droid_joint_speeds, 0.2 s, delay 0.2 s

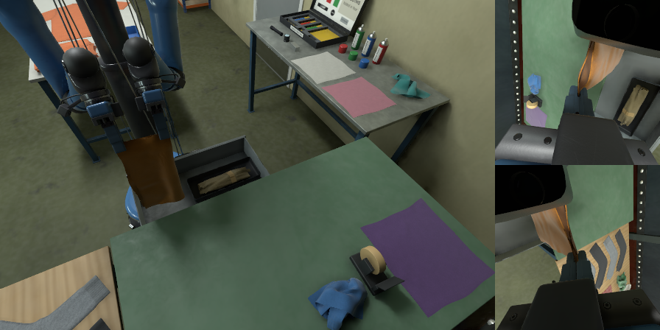R joints -24 14 127 -12 -107 -72, 533 -59 479, 58 4 -81, 81 -3 58, 5. L joints -24 14 127 -12 -106 -72, 533 63 479, 58 -4 -81, -81 -3 -58, 3. Torso joints 800. Base. Camera 1113 48 1007, -56 28 -78, 42 91 2

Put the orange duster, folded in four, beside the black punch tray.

[-0.08, -0.28, 0.09, 0.00, 0.10, 0.11, 0.95, -0.06, -0.28, 0.09, 0.03, 0.10, 0.12, 0.95, 0.000, 0.000, 0.000, 0.00]
